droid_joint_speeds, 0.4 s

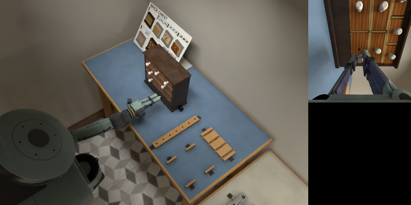R joints -109 64 95 130 -11 -24 37, 745 227 101, 100 -1 -1, 1 0 100, 15. Torso joints 597. Base. Camera 217 -504 1339, 34 47 -82, 81 -58 0

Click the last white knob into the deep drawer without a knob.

[0.06, 0.00, -0.02, -0.08, 0.00, 0.03, 0.00, 1.00, 0.000, 0.000, 0.000, 0.000]
